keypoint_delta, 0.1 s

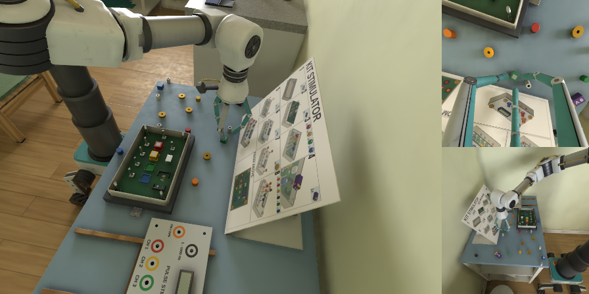R 58 513 468, 0 100 0, 38 0 92, 35, tips 0 -24 200, 21 12 200, -20 12 200. Base. Camera 557, 6 78 62, 100 -8 0

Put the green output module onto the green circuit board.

R499502500499500496503500504t500500500i500500500m500500500 B500500500
